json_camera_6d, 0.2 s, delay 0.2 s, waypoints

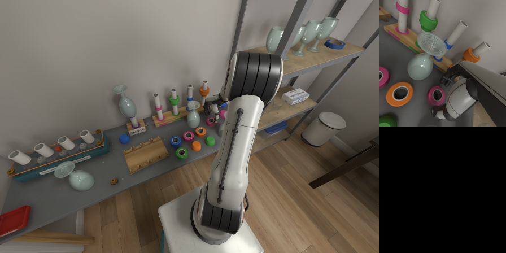R 146 -66 967, 6 74 67, -42 -59 69, 75, tips 21 18 177, 33 114 178, 9 115 178, -14 57 94, -30 55 85. Base. Camera 763, 0 -65 -76
{"arm": {"position": [0.146, -0.066, 0.967], "rotation": [-0.906, 0.323, -0.272, -0.418, -0.595, 0.687], "gripper": 0.075, "thumb": [0.021, 0.018, 0.177], "index": [0.033, 0.114, 0.178], "middle": [0.009, 0.115, 0.178], "ring": [-0.014, 0.057, 0.094], "little": [-0.030, 0.055, 0.085]}, "base": [0.000, 0.000, 0.000]}

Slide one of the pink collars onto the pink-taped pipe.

{"arm": {"position": [0.145, -0.050, 0.982], "rotation": [-0.907, 0.321, -0.273, -0.417, -0.598, 0.684], "gripper": 0.072, "thumb": [0.021, 0.021, 0.177], "index": [0.033, 0.111, 0.178], "middle": [0.009, 0.112, 0.178], "ring": [-0.014, 0.057, 0.094], "little": [-0.030, 0.055, 0.085]}, "base": [0.000, 0.000, 0.000]}
